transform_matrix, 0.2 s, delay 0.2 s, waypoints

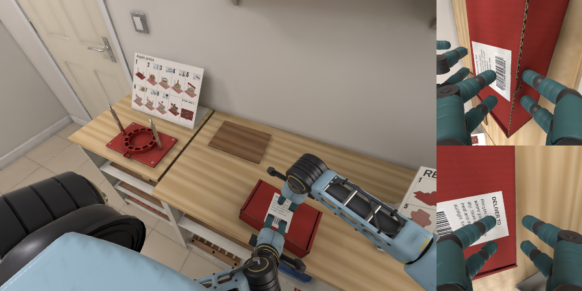R 498 20 121, 31 -1 -95, 95 -2 31, 30, tips 18 -23 131, 19 23 131, -19 23 131, -19 -23 131. L 380 27 86, 76 10 -64, -64 -8 -77, 30, tips 19 23 131, 19 -23 131, -19 -23 131, -19 23 131. Base. Head 35 48. Camera 117 45 695, 55 38 -74, 57 -82 0
right matrix: 0.022 0.952 0.305 0.498 1.000 -0.021 -0.006 0.020 0.000 0.305 -0.952 0.121; gripper: 0.030; thumb: 0.018 -0.023 0.131; index: 0.019 0.023 0.131; middle: -0.019 0.023 0.131; ring: -0.019 -0.023 0.131
left matrix: 0.128 -0.637 0.761 0.380 -0.992 -0.084 0.097 0.027 0.002 -0.767 -0.642 0.086; gripper: 0.030; thumb: 0.019 0.023 0.131; index: 0.019 -0.023 0.131; middle: -0.019 -0.023 0.131; ring: -0.019 0.023 0.131
base: 0.000 0.000 0.000
head: 0.610 0.838

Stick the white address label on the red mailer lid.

right matrix: 0.032 0.952 0.305 0.504 0.999 -0.030 -0.012 0.021 -0.002 0.305 -0.952 0.123; gripper: 0.031; thumb: 0.018 -0.024 0.132; ring: -0.019 -0.023 0.132
left matrix: 0.128 -0.636 0.761 0.359 -0.992 -0.084 0.096 0.043 0.003 -0.767 -0.642 0.097; gripper: 0.029; thumb: 0.018 0.023 0.131
head: 0.608 0.839
